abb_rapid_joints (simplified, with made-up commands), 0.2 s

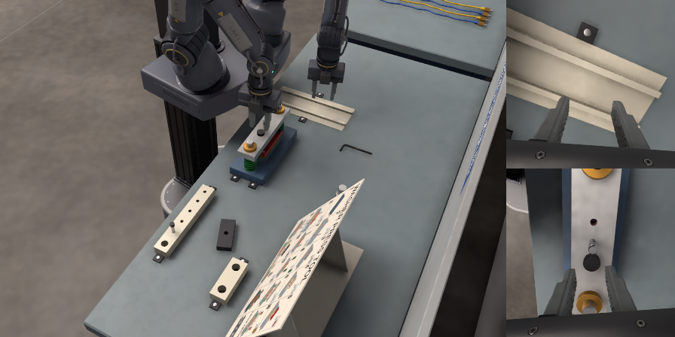R joints -15 21 -10 134 -32 32 106, 313 -187 153, -1 0 -100, 95 30 -1, 33. L joints -13 44 -1 127 -54 23 3, 339 122 72, -1 0 -100, 89 46 -1, 48. Torso joints 585. Base. Camera 975 -1068 1165, -42 53 -74, 79 61 0
T_ROB_R: MoveAbsJ [-14.7,21.3,-9.8,133.6,-31.7,31.8,106.1], v10, fine, tool0;
T_ROB_R: g_MoveTo 32.8;
T_ROB_L: MoveAbsJ [-13.1,44.2,-1.0,126.6,-54.5,23.3,3.0], v10, fine, tool0;
T_ROB_L: g_MoveTo 48.2;
Set_torso [585.2];
Set_base [0.0,0.0,0.0];

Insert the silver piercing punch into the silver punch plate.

T_ROB_R: MoveAbsJ [-9.8,16.6,-10.8,133.3,-30.6,34.6,99.0], v200, fine, tool0;
T_ROB_R: g_MoveTo 25.8;
Set_base [0.0,-0.1,0.0];
